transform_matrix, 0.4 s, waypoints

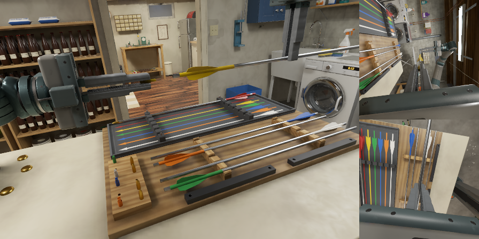R 503 -398 286, -1 0 -100, -98 21 1, 8. L 583 -24 278, -22 -98 -2, 0 -2 100, 7. Base. Camera 202 128 373, 78 -47 -42, -54 -84 -7
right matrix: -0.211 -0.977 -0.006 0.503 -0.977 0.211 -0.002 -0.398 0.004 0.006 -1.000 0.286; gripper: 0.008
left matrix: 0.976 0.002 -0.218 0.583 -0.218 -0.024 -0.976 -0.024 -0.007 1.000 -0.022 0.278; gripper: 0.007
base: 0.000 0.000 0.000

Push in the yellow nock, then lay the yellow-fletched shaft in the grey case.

right matrix: -0.211 -0.977 -0.006 0.503 -0.977 0.211 -0.003 -0.399 0.004 0.005 -1.000 0.286; gripper: 0.000
left matrix: 0.977 0.006 -0.214 0.581 -0.214 0.001 -0.977 -0.036 -0.005 1.000 0.002 0.280; gripper: 0.000
